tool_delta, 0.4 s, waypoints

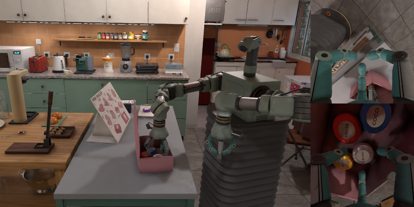R 29 645 1169, 0 100 0, 99 0 15, 73, tips 0 -45 146, 39 22 146, -38 22 146. L 282 542 968, 0 100 0, -26 0 -97, 23, tips 0 20 133, 17 -10 133, -17 -10 133. Base. Camera 693, 1 31 95, 100 -2 0

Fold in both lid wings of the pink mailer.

R550518430499500485501t500501500i500500500 L500500500501500500501t500502501i501500500m501501499 B500501500
